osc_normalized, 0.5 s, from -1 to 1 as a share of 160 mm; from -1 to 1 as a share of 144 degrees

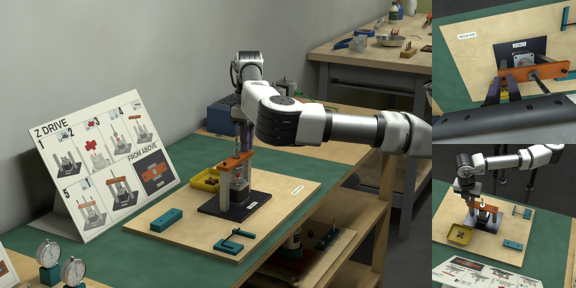R 765 -91 162, 1 -1 -100, -8 100 -1, 16. Base. Camera 24 1317 761, 48 -81 -35, -86 -51 0

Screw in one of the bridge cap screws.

[-0.002, 0.001, -0.005, -0.001, 0.003, 0.445, 0.71, 0.000, 0.000, 0.000]
